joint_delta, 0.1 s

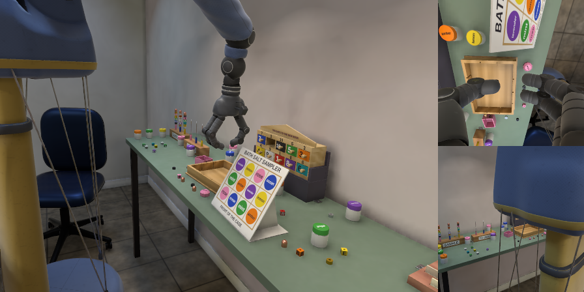R joints 77 101 -105 119 -61 -7 -61, 375 -659 180, 3 8 -100, -97 24 -1, 33, tips 0 -29 159, 15 27 160, -15 27 160. Torso joints 917. Base. Camera -338 -1343 442, 68 68 -26, 72 -70 4

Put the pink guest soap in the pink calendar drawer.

R475491483515520468331501t500500500i500500500m500500500 B500500500
